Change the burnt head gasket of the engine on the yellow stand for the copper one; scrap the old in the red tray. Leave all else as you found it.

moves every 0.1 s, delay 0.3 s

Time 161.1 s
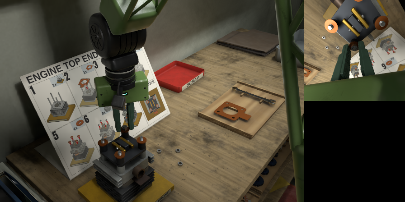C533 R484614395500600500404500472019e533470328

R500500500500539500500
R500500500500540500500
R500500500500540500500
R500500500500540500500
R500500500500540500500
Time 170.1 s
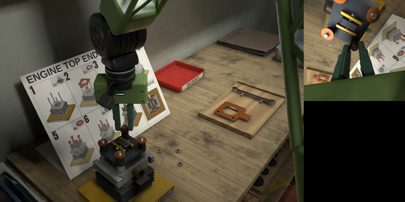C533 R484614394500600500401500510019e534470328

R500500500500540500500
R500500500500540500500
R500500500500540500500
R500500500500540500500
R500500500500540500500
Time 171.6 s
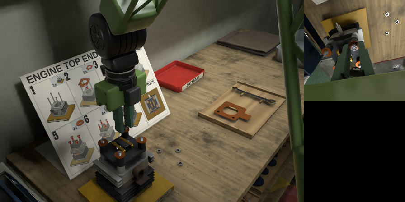C533 R484614394500600500574500567019e534470328

R500500500500541500500
R500500500500540500500
R500500500500540500500
R500500500500540500500
R500500500500540500500
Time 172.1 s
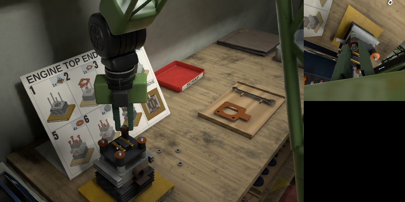C533 R484614394500600500600500496019e533470328

R500500500500540500500
R500500500500540500500
R500500500500540500500
R500500500500540500500
R500500500500540500500
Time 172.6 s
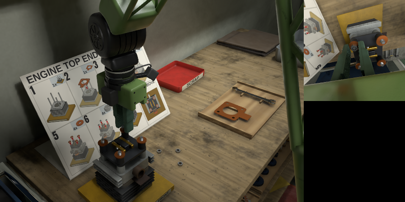C533 R484614394500600500570500428019e533470328

R500500500500539500500
R500500500500535500500
R500500500501524500500
hold
R500500500500502500500
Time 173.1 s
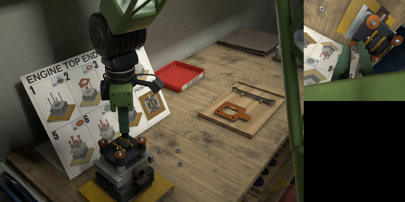C533 R484614395500600500502500400019e533470328

R500500500500500500481
R500500500
hold
hold
R500500500500499500500
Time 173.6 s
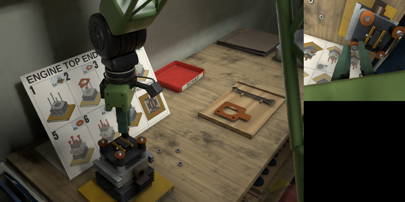C533 R484614394500600500487500401015e534470328

R500500500500488500500
R500500500500471500500
R500500500500462500500
R500500500500460500500
R500500500499460500500
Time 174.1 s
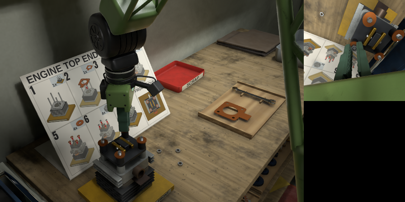C533 R484614395500600500501500400012e534470328

R500500500500460500500
R500500500500460500500
R500500500500460500500
R500500500500460500500
R500500500500459500500
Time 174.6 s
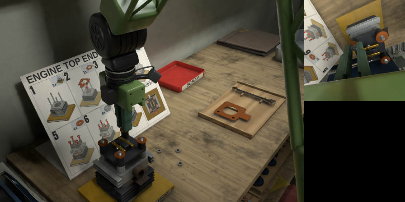C533 R484614395500600500570500428012e534470328

R500500500500459500500
R500500500500460500500
R500500500500460500500
R500500500500460500500
R500500500500460500500
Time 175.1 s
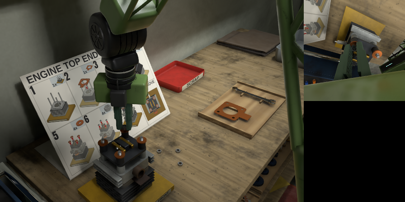C533 R484614395500600500600500497012e534470328

R500500500500460500500
R500500500500460500500
R500500500500459500500
R501500500500459500500
R501500500500460500500
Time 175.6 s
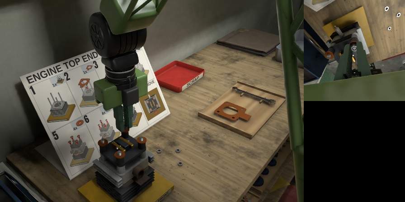C533 R484614395500600500574500567012e534470328

R501500500500460500500
R500500500500460500500
R501500500500460500500
R501500500500460500500
R501500500500460500500
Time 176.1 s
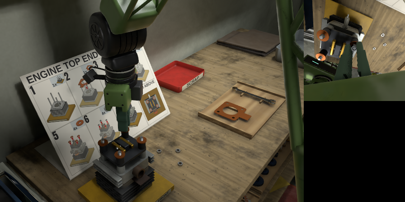C533 R484614395500600500506500600012e534470328

R500500500500459500500
R501500500501459500500
R501500500500460500500
R501500500500460500500
R500500500500460500500
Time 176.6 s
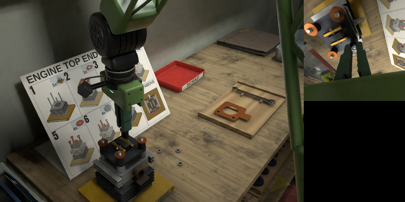C533 R484614394500600500435500576012e534470328

R500500500500460500500
R500500501500460500500
R500500501501461500500
R500500501501463500500
R500500500500471500500
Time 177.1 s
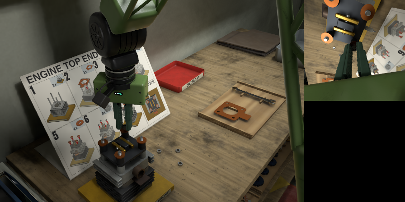C533 R484614394500600500400500510012e534470328

R500500500500485500500
hold
hold
R500500500500500500510
R500500500500500500507
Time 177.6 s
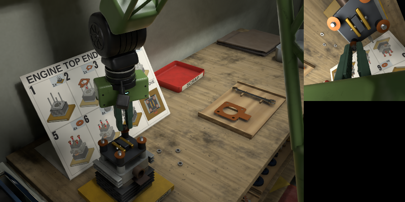C533 R484614394500600500408500461012e534470328

hold
hold
R500500500500501500500
R500500500500514500500
R500500500500530500500
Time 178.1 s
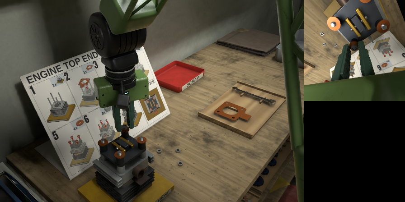C533 R484614394500600500408500461019e534470328

R500500500500538500500
R500500500500540500500
R500500500500541500500
R500500500500541500500
R500500500500540500500
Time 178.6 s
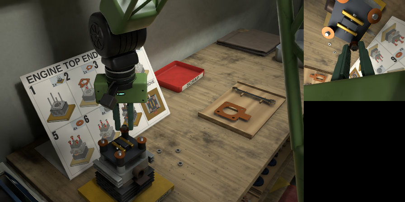C533 R484614394500600500400500505019e534470328

R500500500500540500500
R500500500500540500500
R500500500500540500500
R500500500500540500500
R500500500500540500500
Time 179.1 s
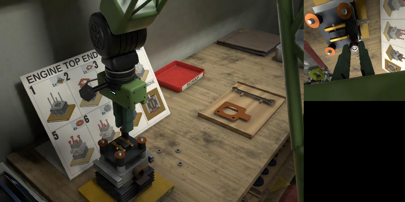C533 R484614394500600500432500574019e534470328

R500500500500540500500
R500500500500540500500
R500500500500541500500
R500500500500541500500
R500500500500540500500
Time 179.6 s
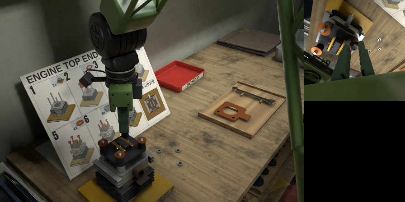C533 R484614394500600500502500600019e534470327

R500500500500540500500
R500500500500540500500
R500500500500540500500
R500500500500540500500
R500500500500540500500
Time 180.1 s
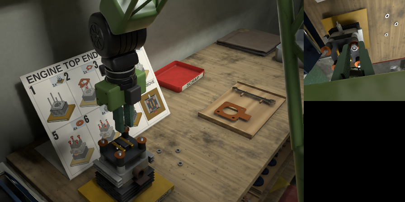C533 R484614394500600500571500570019e534470327

R500500500500540500500
R500500500500540500500
R500500500500541500500
R500500500500541500500
R500500500500540500500
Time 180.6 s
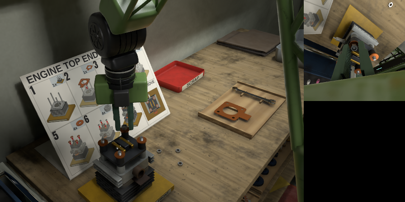C533 R484614394500600500600500501019e534470327

R500500500500540500500
R500500500500540500500
R500500500500540500500
R500500500500540500500
R500500500500540500500
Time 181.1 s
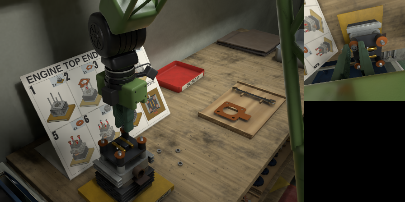C533 R484614394500600500573500431019e534470328

R500500500500539500500
R500500500500537500500
R500500500500528500500
R500500500500513500500
hold
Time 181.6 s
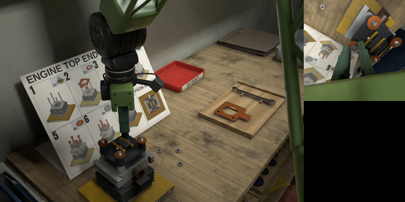C533 R484614394500600500506500400019e534470328

R500500500501500500500
R500500500501500500481
R500500500500500500500
hold
hold
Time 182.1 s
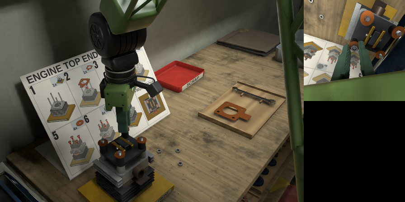C533 R484614394500600500487500401019e534470328

hold
hold
R500500500500492500500
R500500500500476500500
R500500500500464500500
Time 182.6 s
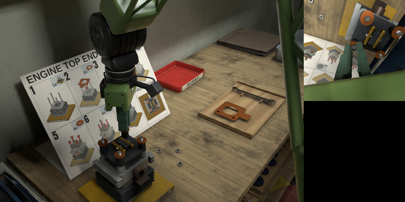C533 R484614395500600500487500401012e534470328

R500500500500460500500
R500500500500460500500
R500500500500460500500
R500500500500460500500
R500500500500460500500
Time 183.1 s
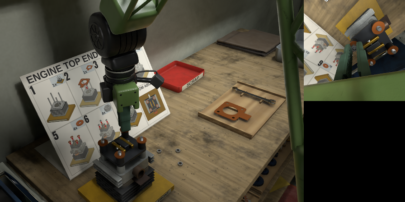C533 R484614395500600500541500409012e534470328

R500500500500460500500
R500500500500460500500
R500500500500460500500
R500500500500460500500
R500500500500459500500
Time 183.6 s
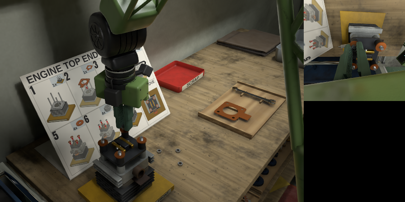C533 R484614395500600500593500462012e534470328

R500500500500459500500
R500500500500460500500
R500500500500460500500
R500500500500460500500
R500500500500460500500
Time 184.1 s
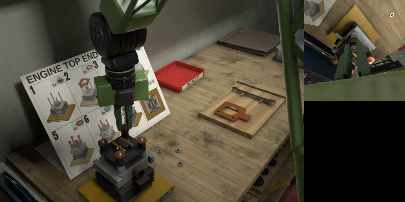C533 R484614395500600500593500538012e534470328

R500500500500460500500
R500500500500460500500
R501500500500460500500
R501500500500459500500
R500500500500459500500
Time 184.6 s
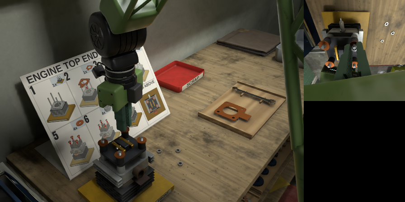C533 R484613395500600500541500591012e534470328

R500500500500460500500
R500500500500460500500
R501500500500460500500
R501500500500460500500
R500500500500460500500
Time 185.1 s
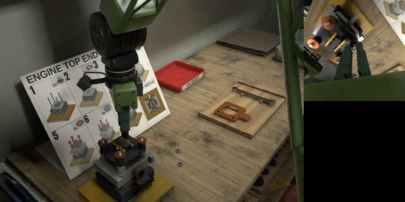C533 R484613394500600500466500594012e534470328

R500500500500460500500
R500500500500459500500
R500500500500459500500
R500500500500460500500
R500500501500461500500
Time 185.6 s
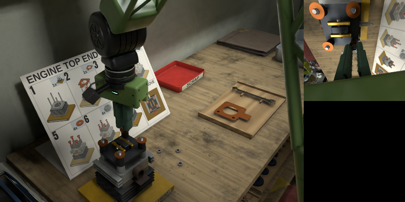C533 R484613394500600500410500544012e534470328

R500500501500463500500
R500500500500467500500
R500500500500480500500
hold
hold
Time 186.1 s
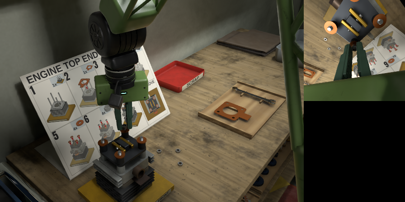C533 R484613394500600500404500472012e534470328

R500500500500500500510
R500500500500500500507
hold
hold
R500500500500503500500
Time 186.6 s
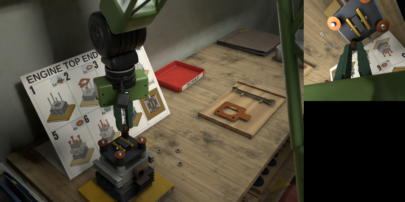C533 R484613394500600500408500461018e534470328

R500500500500517500500
R500500500500532500500
R500500500500539500500
R500500500500541500500
R500500500500541500500
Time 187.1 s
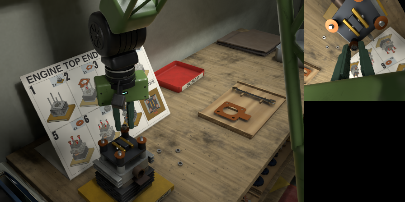C533 R484613394500600500402500478019e534470328

R500500500500540500500
R500500500500540500500
R500500500500540500500
R500500500500540500500
R500500500500540500500
